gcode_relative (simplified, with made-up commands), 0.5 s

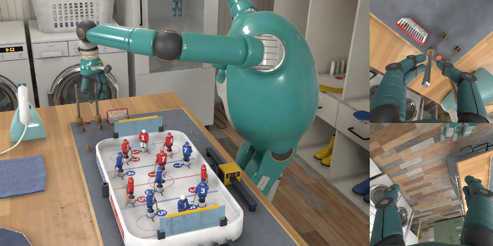R 310 -310 313, 1 0 -100, 0 100 0, 126, tips 0 -75 146, 12 74 147, -12 74 147. L 601 183 108, -3 -3 -100, 58 81 -4, 20, tips 0 19 145, 12 -18 146, -12 -18 146. Base. Camera 342 1679 718, -3 -90 -43, -100 3 1

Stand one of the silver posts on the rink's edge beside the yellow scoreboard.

T2 G91 G1 X0.0 Y0.0 Z0.0 A0.0 B0.0 C0.0 S10.5
T2 M100 (thumb) 0.0 -6.9 0.1
T2 M100 (index) 0.0 5.0 0.0
T2 M100 (middle) 0.0 5.6 -0.1
